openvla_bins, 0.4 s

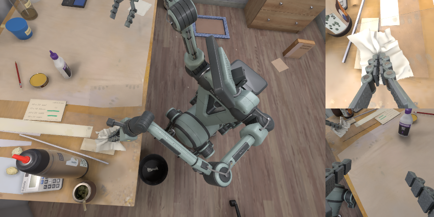R -205 -404 777, -45 83 34, -66 -56 49, 116. L -222 130 733, -66 35 67, -10 -92 38, 2. Camera 1682, 8 -39 -92

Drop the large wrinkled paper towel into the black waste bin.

128 128 128 128 128 128 255 150 107 85 128 128 128 0
